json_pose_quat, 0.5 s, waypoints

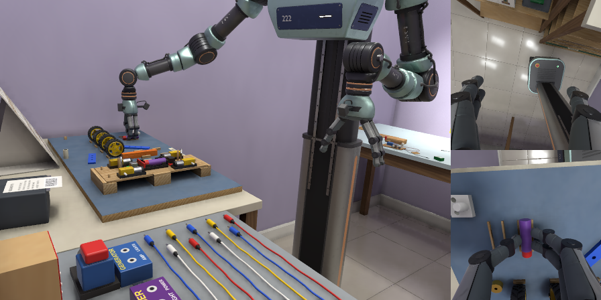R 374 -639 38, 0 0 -100, 17 99 0, 12, tips 0 -15 145, 12 15 146, -12 15 146. L 257 253 147, 0 0 -100, 0 -100 0, 126, tips 0 75 145, 12 -74 147, -12 -74 147. Base. Camera 1082 641 379, -68 -69 -27, -72 69 4
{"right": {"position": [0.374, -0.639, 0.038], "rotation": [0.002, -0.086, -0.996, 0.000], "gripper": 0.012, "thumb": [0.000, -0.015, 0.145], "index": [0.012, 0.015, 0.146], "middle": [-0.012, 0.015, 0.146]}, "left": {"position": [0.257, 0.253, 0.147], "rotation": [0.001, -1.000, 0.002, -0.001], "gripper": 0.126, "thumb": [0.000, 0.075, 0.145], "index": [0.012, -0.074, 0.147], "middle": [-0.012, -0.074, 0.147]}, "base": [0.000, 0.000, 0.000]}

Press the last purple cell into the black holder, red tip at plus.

{"right": {"position": [0.383, -0.617, 0.078], "rotation": [-0.001, -0.086, -0.996, -0.003], "gripper": 0.000, "thumb": [0.000, -0.003, 0.140], "index": [0.012, 0.005, 0.143], "middle": [-0.012, 0.007, 0.143]}}
